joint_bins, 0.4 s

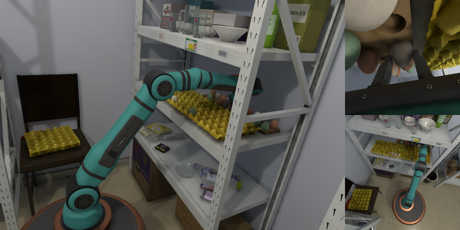R joints 78 29 68 45 87 -98, 400 -823 948, 68 19 -71, -27 96 0, 40. Base. Camera -827 -140 1410, 89 -24 -39, -22 -97 10

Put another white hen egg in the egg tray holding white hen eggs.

127 122 123 128 135 137 88 128 128 128
